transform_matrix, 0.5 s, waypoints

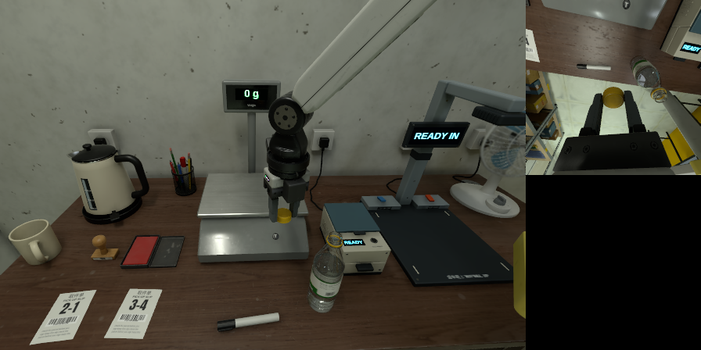R 512 122 259, 0 0 -100, -46 -89 0, 30. Camera 311 414 551, 56 -65 -52, -75 -67 2
matrix: 0.886 -0.464 0.003 0.512 -0.464 -0.886 -0.002 0.122 0.004 0.000 -1.000 0.259; gripper: 0.030

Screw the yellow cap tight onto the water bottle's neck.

matrix: 0.997 -0.072 0.000 0.429 -0.072 -0.997 0.003 0.065 0.000 -0.003 -1.000 0.263; gripper: 0.000
